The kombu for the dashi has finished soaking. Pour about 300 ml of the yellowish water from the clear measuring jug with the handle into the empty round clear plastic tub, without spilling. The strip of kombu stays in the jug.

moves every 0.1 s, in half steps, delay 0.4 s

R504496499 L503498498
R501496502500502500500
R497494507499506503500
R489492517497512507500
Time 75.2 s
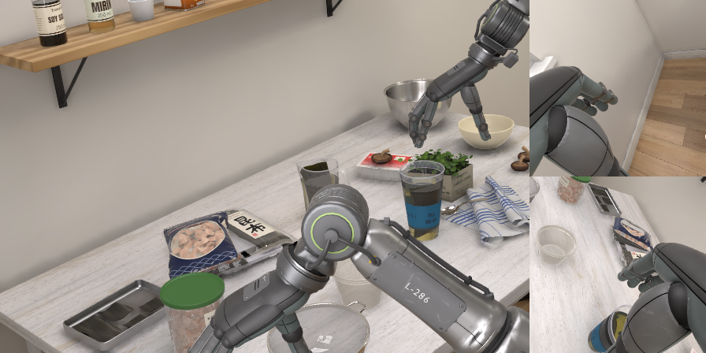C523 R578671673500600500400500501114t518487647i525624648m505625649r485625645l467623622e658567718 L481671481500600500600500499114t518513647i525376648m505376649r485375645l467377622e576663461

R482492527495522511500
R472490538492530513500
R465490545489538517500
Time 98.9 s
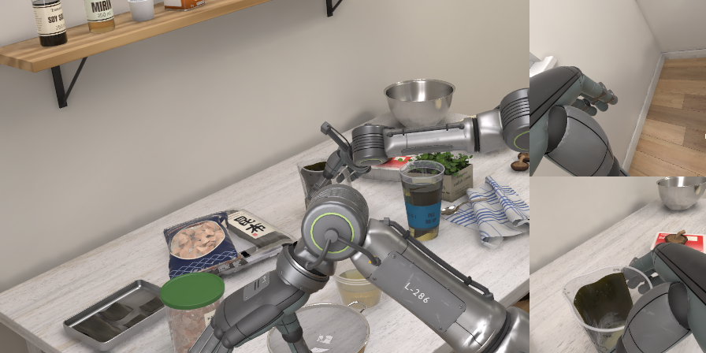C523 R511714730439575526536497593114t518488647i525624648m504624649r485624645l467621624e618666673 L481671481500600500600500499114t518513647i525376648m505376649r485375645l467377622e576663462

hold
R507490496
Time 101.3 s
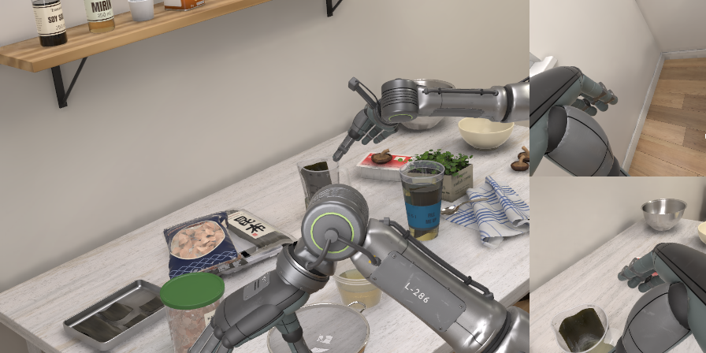C523 R527689723439575526536497593114t518487647i525624648m504624649r485625645l467623622e635660686 L481671481500600500600500499114t518513647i525376648m505376649r485375645l467377622e576663462

hold
hold
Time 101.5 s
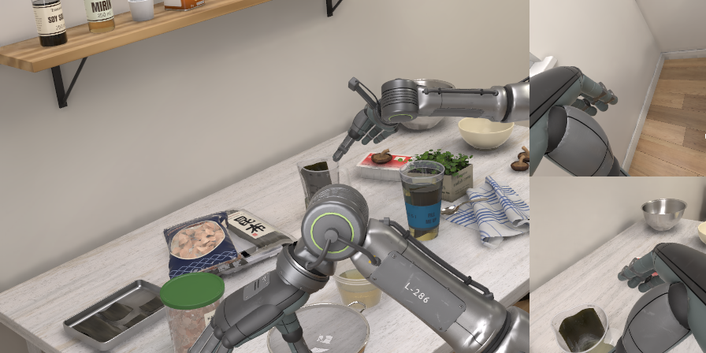C523 R527689723439575526536497593114t518487647i525624648m504624649r485625645l467623622e635660686 L481671481500600500600500499114t518513647i525376648m505376649r485375645l467377622e576663462

hold
hold
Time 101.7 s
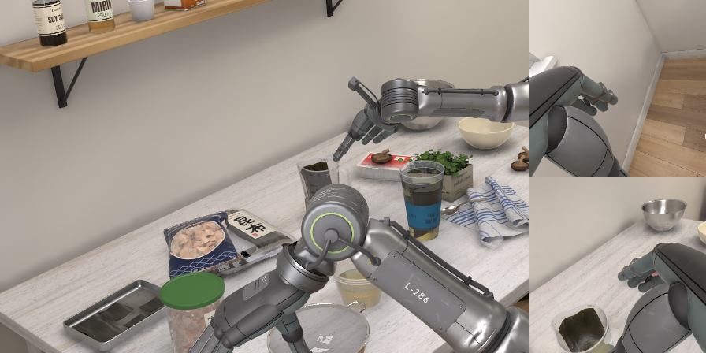C523 R527689723439575526536497593114t518487647i525624648m504624649r485625645l467623622e635660686 L481671481500600500600500499114t518513647i525376648m505376649r485375645l467377622e576663462

hold
hold
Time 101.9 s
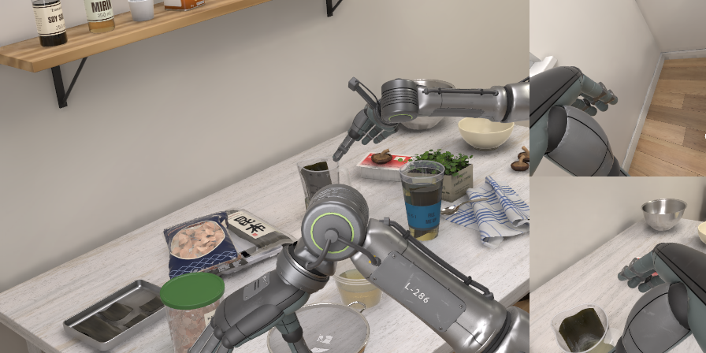C523 R527689723439575526536497593114t518487647i525624648m504624649r485625645l467623622e635660686 L481671481500600500600500499114t518513647i525376648m505376649r485375645l467377622e576663462

hold
hold
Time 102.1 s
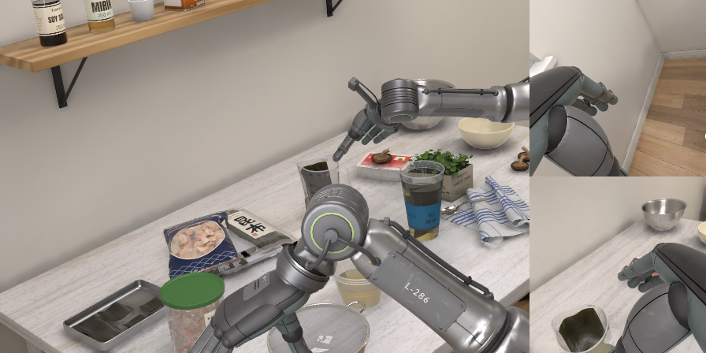C523 R527689723439575526536497593114t518487647i525624648m504624649r485625645l467623622e635660686 L481671481500600500600500499114t518513647i525376648m505376649r485375645l467377622e576663462

hold
hold
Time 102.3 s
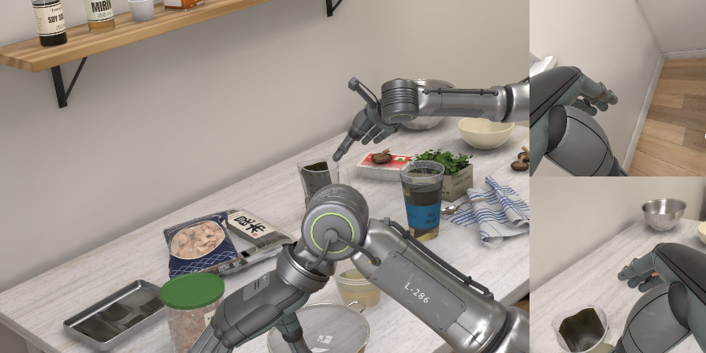C523 R527689723439575526536497593114t518487647i525624648m504624649r485625645l467623622e635660686 L481671481500600500600500499114t518513647i525376648m505376649r485375645l467377622e576663462

hold
hold
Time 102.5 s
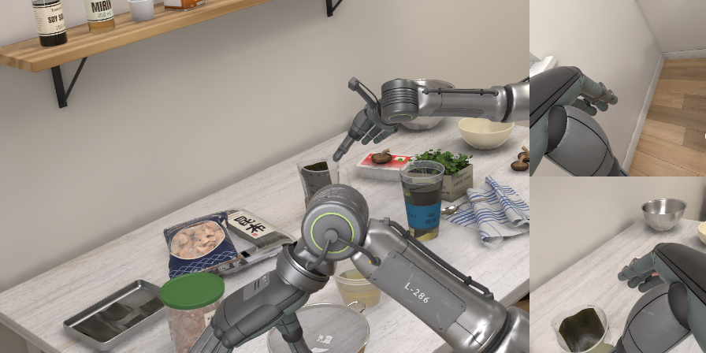C523 R527689723439575526536497593114t518487647i525624648m504624649r485625645l467623622e635660686 L481671481500600500600500499114t518513647i525376648m505376649r485375645l467377622e576663462

hold
hold
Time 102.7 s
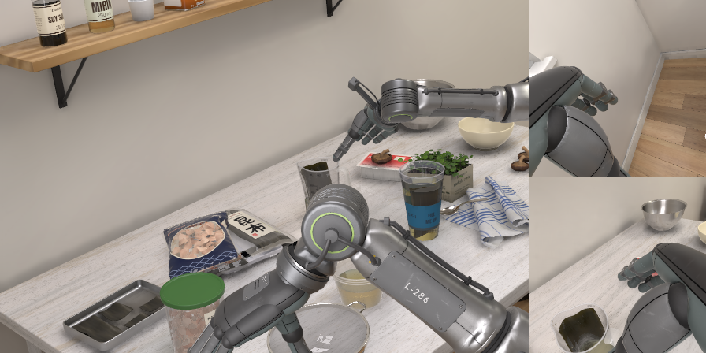C523 R527689723439575526536497593114t518487647i525624648m504624649r485625645l467623622e635660686 L481671481500600500600500499114t518513647i525376648m505376649r485375645l467377622e576663462

hold
hold
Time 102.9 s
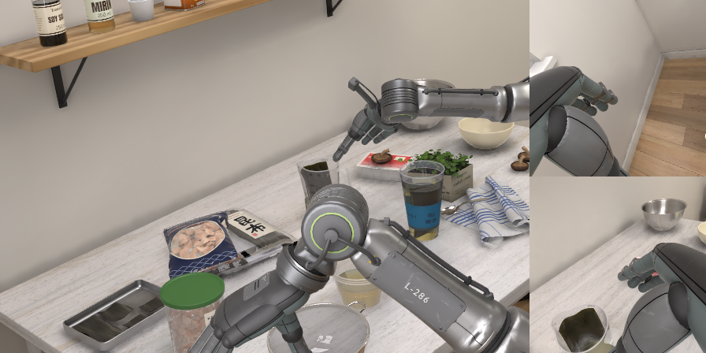C523 R527689723439575526536497593114t518487647i525624648m504624649r485625645l467623622e635660686 L481671481500600500600500499114t518513647i525376648m505376649r485375645l467377622e576663462

hold
hold
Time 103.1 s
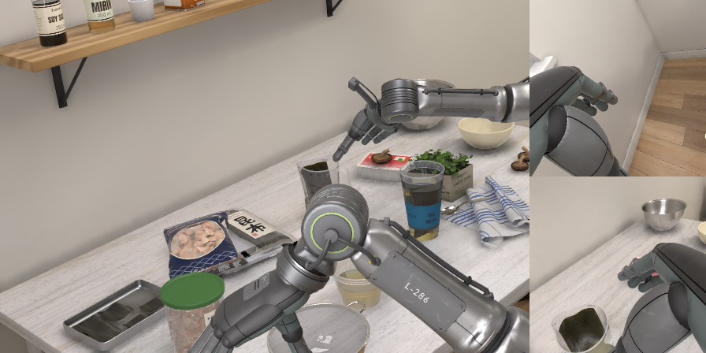C523 R527689723439575526536497593114t518487647i525624648m504624649r485625645l467623622e635660686 L481671481500600500600500499114t518513647i525376648m505376649r485375645l467377622e576663462

hold
hold
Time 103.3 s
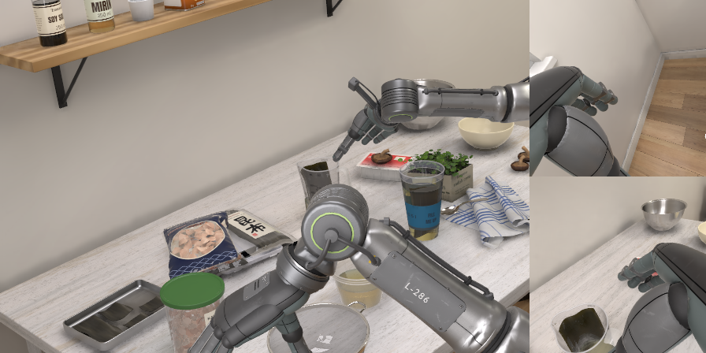C523 R527689723439575526536497593114t518487647i525624648m504624649r485625645l467623622e635660686 L481671481500600500600500499114t518513647i525376648m505376649r485375645l467377622e576663462

hold
hold
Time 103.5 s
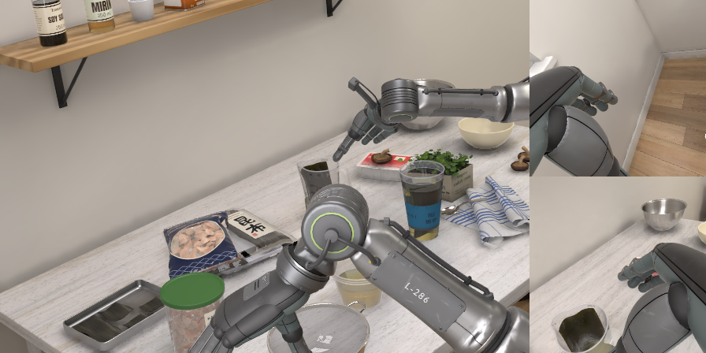C523 R527689723439575526536497593114t518487647i525624648m504624649r485625645l467623622e635660686 L481671481500600500600500499114t518513647i525376648m505376649r485375645l467377622e576663462

hold
hold
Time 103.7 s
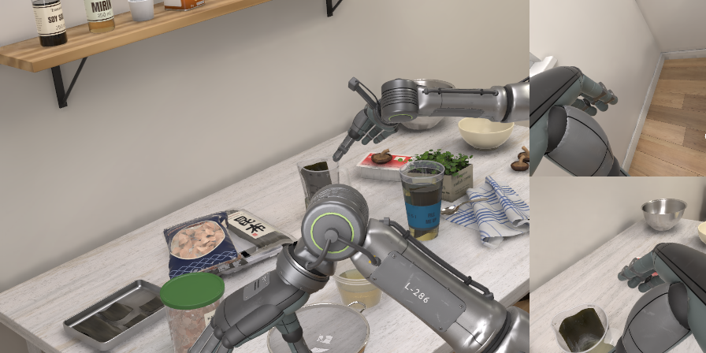C523 R527689723439575526536497593114t518487647i525624648m504624649r485625645l467623622e635660686 L481671481500600500600500499114t518513647i525376648m505376649r485375645l467377622e576663462

hold
hold
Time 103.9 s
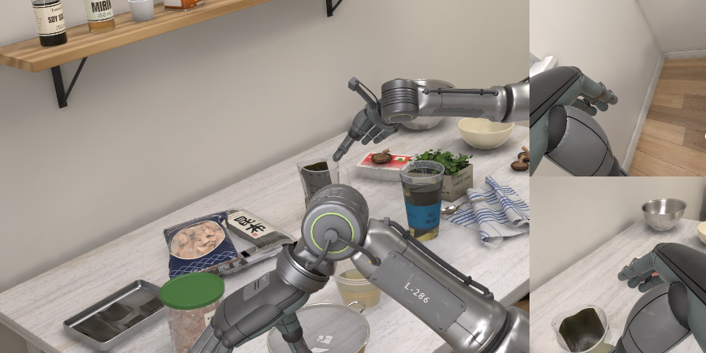C523 R527689723439575526536497593114t518487647i525624648m504624649r485625645l467623622e635660686 L481671481500600500600500499114t518513647i525376648m505376649r485375645l467377622e576663462

hold
hold
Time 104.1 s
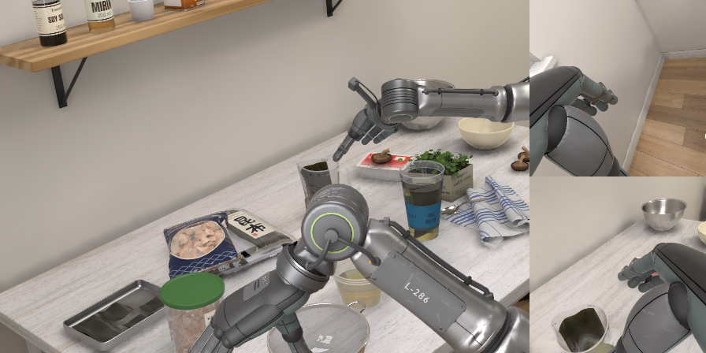C523 R527689723439575526536497593114t518487647i525624648m504624649r485625645l467623622e635660686 L481671481500600500600500499114t518513647i525376648m505376649r485375645l467377622e576663462

hold
hold
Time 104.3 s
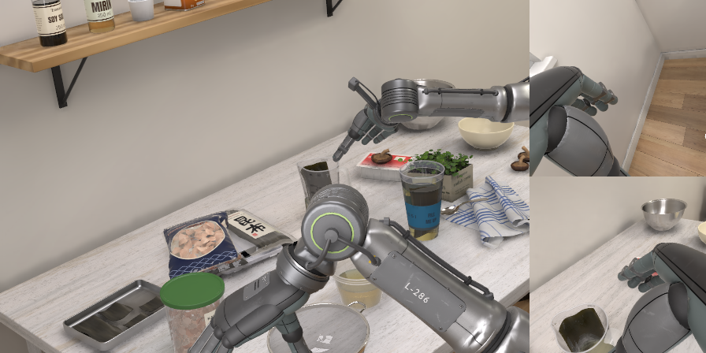C523 R527689723439575526536497593114t518487647i525624648m504624649r485625645l467623622e635660686 L481671481500600500600500499114t518513647i525376648m505376649r485375645l467377622e576663462

hold
hold
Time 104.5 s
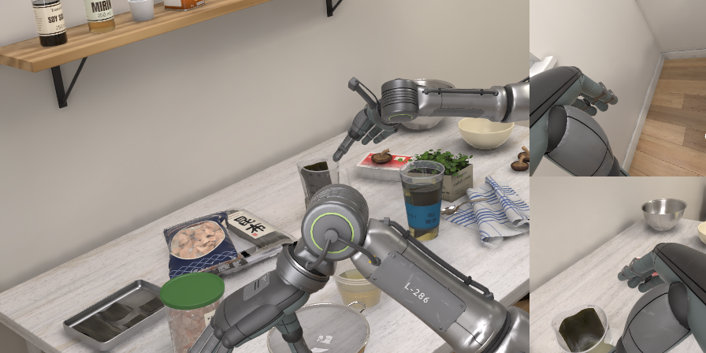C523 R527689723439575526536497593114t518487647i525624648m504624649r485625645l467623622e635660686 L481671481500600500600500499114t518513647i525376648m505376649r485375645l467377622e576663462

hold
hold
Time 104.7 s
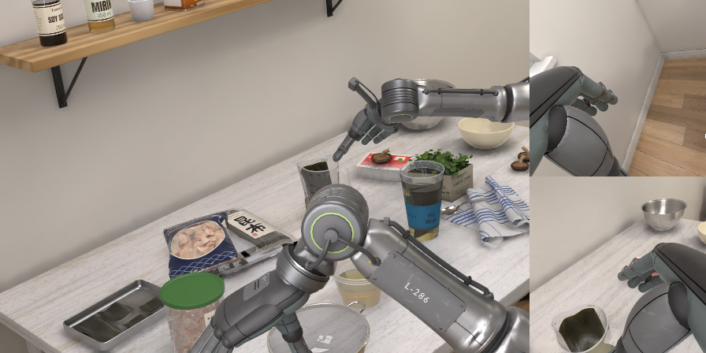C523 R527689723439575526536497593114t518487647i525624648m504624649r485625645l467623622e635660686 L481671481500600500600500499114t518513647i525376648m505376649r485375645l467377622e576663462

hold
hold
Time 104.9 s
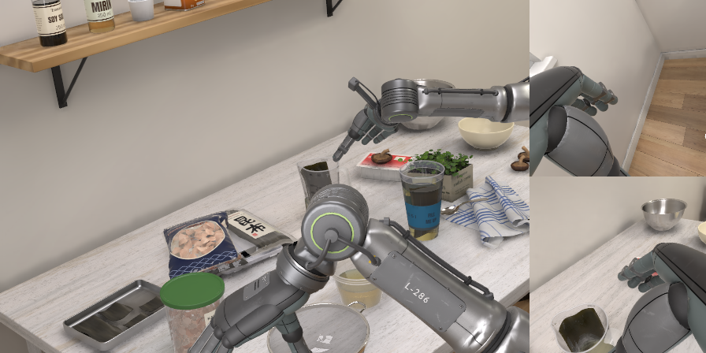C523 R527689723439575526536497593114t518487647i525624648m504624649r485625645l467623622e635660686 L481671481500600500600500499114t518513647i525376648m505376649r485375645l467377622e576663462

hold
hold
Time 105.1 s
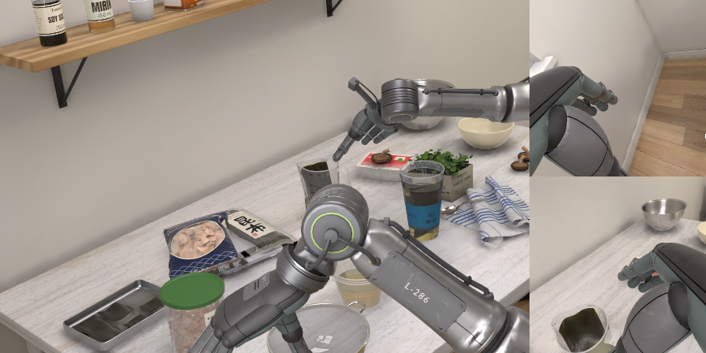C523 R527689723439575526536497593114t518487647i525624648m504624649r485625645l467623622e635660686 L481671481500600500600500499114t518513647i525376648m505376649r485375645l467377622e576663462

hold
hold
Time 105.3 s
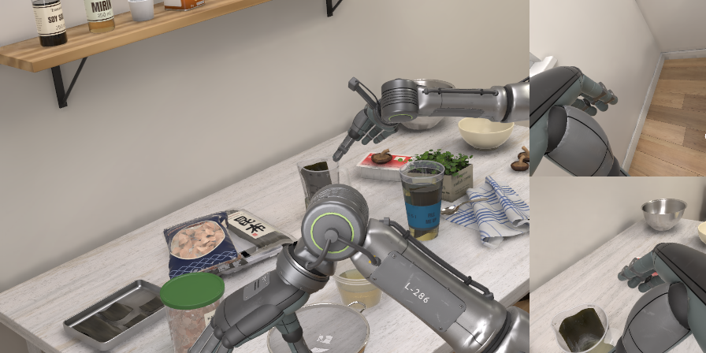C523 R527689723439575526536497593114t518487647i525624648m504624649r485625645l467623622e635660686 L481671481500600500600500499114t518513647i525376648m505376649r485375645l467377622e576663462

hold
hold
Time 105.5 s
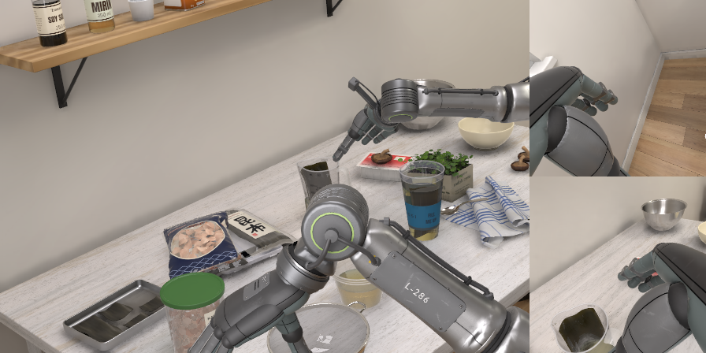C523 R527689723439575526536497593114t518487647i525624648m504624649r485625645l467623622e635660686 L481671481500600500600500499114t518513647i525376648m505376649r485375645l467377622e576663462

hold
hold
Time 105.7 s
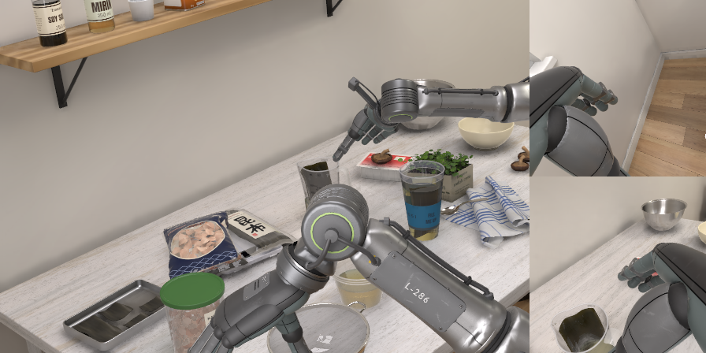C523 R527689723439575526536497593114t518487647i525624648m504624649r485625645l467623622e635660686 L481671481500600500600500499114t518513647i525376648m505376649r485375645l467377622e576663462

hold
hold
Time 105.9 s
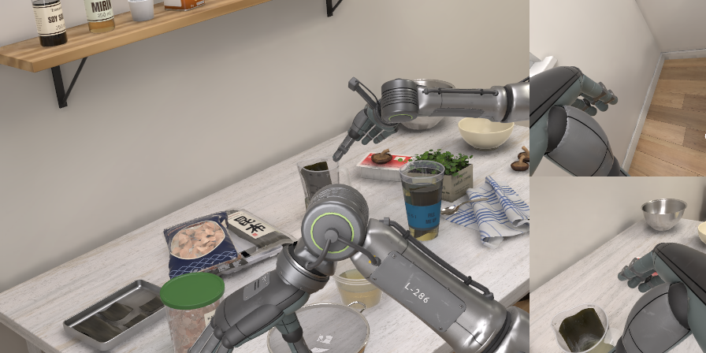C523 R527689723439575526536497593114t518487647i525624648m504624649r485625645l467623622e635660686 L481671481500600500600500499114t518513647i525376648m505376649r485375645l467377622e576663462

hold
hold
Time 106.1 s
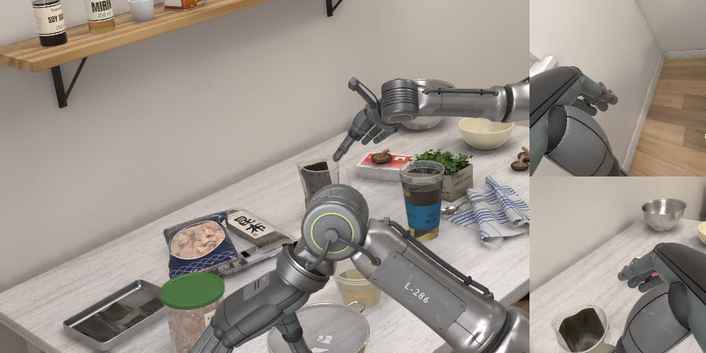C523 R527689723439575526536497593114t518487647i525624648m504624649r485625645l467623622e635660686 L481671481500600500600500499114t518513647i525376648m505376649r485375645l467377622e576663462

hold
hold
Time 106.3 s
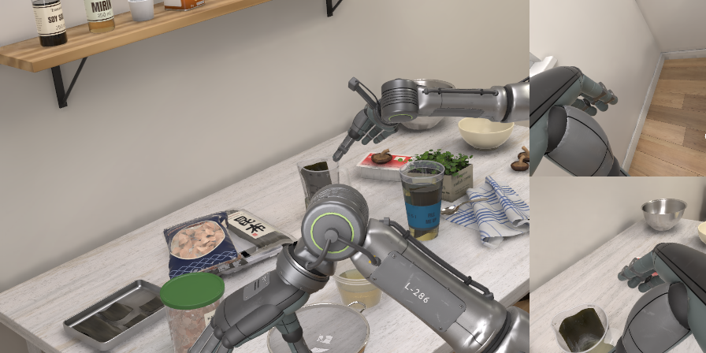C523 R527689723439575526536497593114t518487647i525624648m504624649r485625645l467623622e635660686 L481671481500600500600500499114t518513647i525376648m505376649r485375645l467377622e576663462

hold
hold
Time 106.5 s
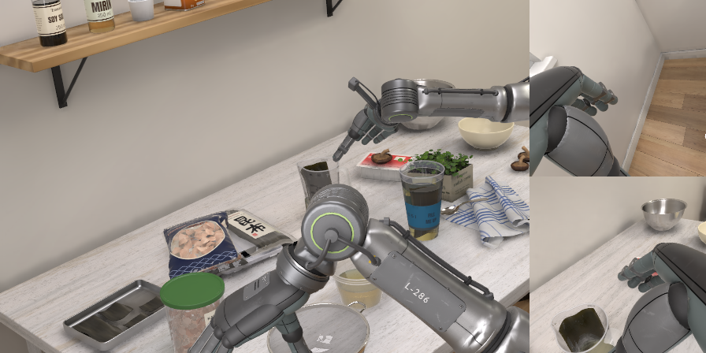C523 R527689723439575526536497593114t518487647i525624648m504624649r485625645l467623622e635660686 L481671481500600500600500499114t518513647i525376648m505376649r485375645l467377622e576663462

hold
hold
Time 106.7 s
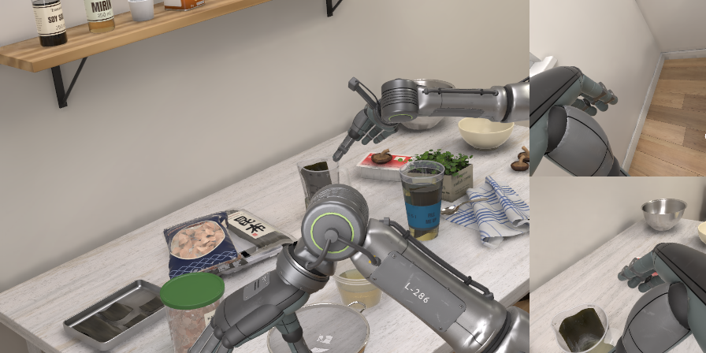C523 R527689723439575526536497593114t518487647i525624648m504624649r485625645l467623622e635660686 L481671481500600500600500499114t518513647i525376648m505376649r485375645l467377622e576663462

hold
hold
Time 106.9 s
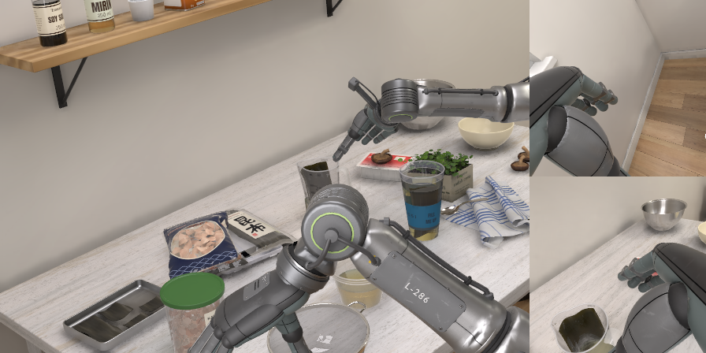C523 R527689723439575526536497593114t518487647i525624648m504624649r485625645l467623622e635660686 L481671481500600500600500499114t518513647i525376648m505376649r485375645l467377622e576663462

hold
hold
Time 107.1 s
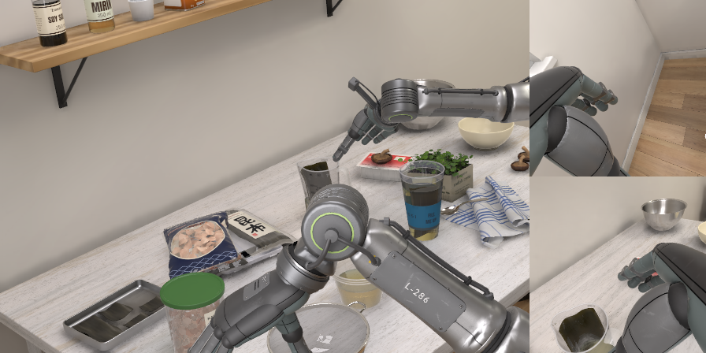C523 R527689723439575526536497593114t518487647i525624648m504624649r485625645l467623622e635660686 L481671481500600500600500499114t518513647i525376648m505376649r485375645l467377622e576663462

hold
hold
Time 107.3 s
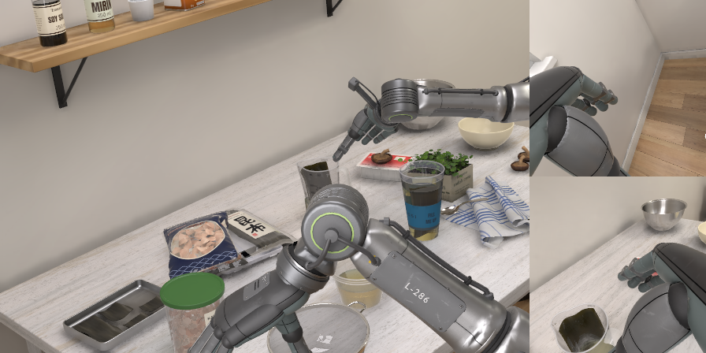C523 R527689723439575526536497593114t518487647i525624648m504624649r485625645l467623622e635660686 L481671481500600500600500499114t518513647i525376648m505376649r485375645l467377622e576663462

done
